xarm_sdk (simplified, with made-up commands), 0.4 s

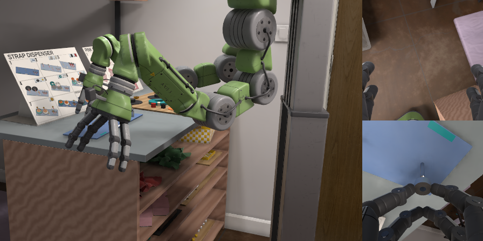R 655 -58 85, 33 11 -94, -30 95 0, 18, tips 18 -16 147, 18 18 146, -18 6 146, -18 -6 146. L 425 542 133, 30 30 -91, 82 -57 8, 126, tips 18 74 147, 18 -74 147, -18 -74 147, -18 74 147. Base. Camera 144 1447 449, 9 -97 -24, -99 -10 3
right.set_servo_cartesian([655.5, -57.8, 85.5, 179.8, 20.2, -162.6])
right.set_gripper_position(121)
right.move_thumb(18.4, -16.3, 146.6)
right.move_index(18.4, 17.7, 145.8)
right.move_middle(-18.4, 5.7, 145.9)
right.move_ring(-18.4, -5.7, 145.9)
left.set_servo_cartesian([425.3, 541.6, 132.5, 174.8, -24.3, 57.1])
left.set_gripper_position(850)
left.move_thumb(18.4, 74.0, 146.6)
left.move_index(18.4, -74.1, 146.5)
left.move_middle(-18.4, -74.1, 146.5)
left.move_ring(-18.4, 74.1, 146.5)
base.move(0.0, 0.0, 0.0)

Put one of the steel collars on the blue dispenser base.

right.set_servo_cartesian([654.8, -58.8, 82.0, 179.7, 20.2, -162.6])
right.set_gripper_position(20)
right.move_thumb(18.4, -9.5, 144.2)
right.move_index(18.4, 8.5, 142.6)
right.move_middle(-18.4, -3.8, 141.6)
right.move_ring(-18.4, 3.8, 141.6)
left.set_servo_cartesian([425.2, 542.0, 132.3, 174.8, -24.3, 57.1])
base.move(0.0, -0.1, 0.0)
